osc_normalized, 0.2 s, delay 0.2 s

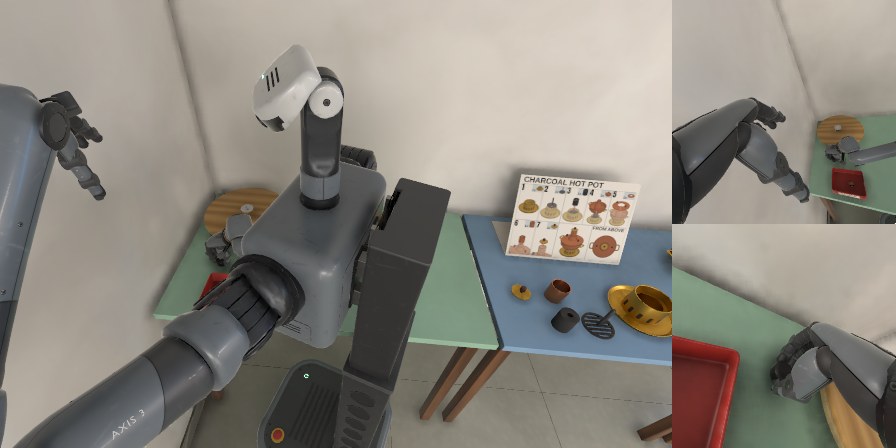R 485 -156 778, 0 -1 -100, 100 -9 0, 26, tips 17 26 123, 25 68 125, 6 68 124, -13 40 64. L 361 150 1380, 0 -33 -94, -77 61 -21, 96, tips 17 13 122, 29 -106 123, 6 -107 125, -18 -107 121. Base. Camera -134 415 1678, 25 -69 -68, -92 -39 5

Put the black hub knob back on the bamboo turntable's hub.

[0.002, -0.009, 0.224, 0.000, 0.000, 0.000, 0.79, 0.000, 0.000, 0.000, 0.000, 0.000, 0.000, 0.000, 0.000, 0.000, 0.000, 0.000, -0.010, 0.000, 0.000, 0.000, 0.000, 0.000, 0.000, -1.00, 0.000, 0.000, 0.000, 0.000, 0.000, 0.000, 0.000, 0.000, 0.000, 0.000, 0.000, 0.000, 0.000, 0.000, 0.000]
